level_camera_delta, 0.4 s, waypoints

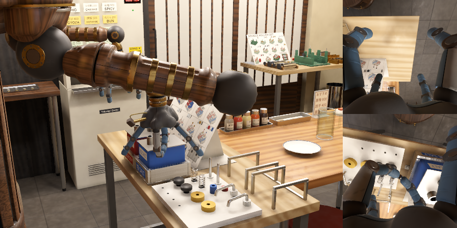R -42 524 1254, 5 100 0, 18 0 98, 10, tips 0 -14 162, 136 0 166, 0 16 162, -132 0 168. L -255 445 1819, 1 100 -1, -93 1 36, 176, tips 0 98 179, 97 0 179, 0 -98 179, -98 0 179. Base. Camera 639, -1 29 96, 100 2 0

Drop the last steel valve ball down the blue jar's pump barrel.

R504464581500500504497t500501499i500500500m500498499r500500500 L500500500500500500501t500500500i500500500m501499500r500501500 B500500500
